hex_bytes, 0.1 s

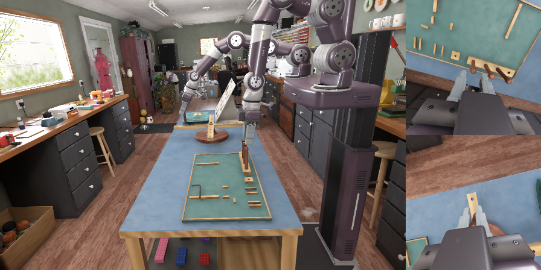R -144 318 1291, -42 90 4, 10 0 99, 15. L 150 331 828, -11 99 -1, -7 0 100, 32. Base. Camera 484, -3 34 94, 100 7 0

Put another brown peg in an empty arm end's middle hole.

8067EA807800800800FEE800800800800800800A82800800800
